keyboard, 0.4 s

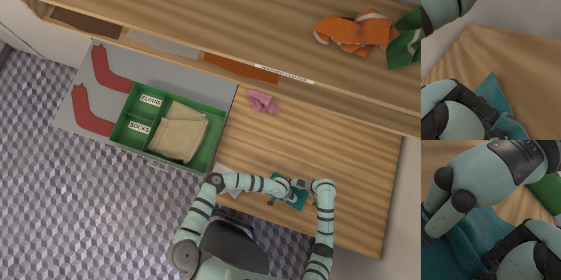R 414 1275 36, 1 100 0, -92 1 39, 5, tips 13 25 105, 18 41 105, 4 43 105. L 385 1274 -32, 0 100 0, -92 0 39, 5, tips 13 -29 105, 18 -45 106, 5 -47 105. Base. Camera 2073, 0 98 21, 100 0 0

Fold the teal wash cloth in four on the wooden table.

R> r7 w1 x5 middle 0 -1 0 L> r6 x4
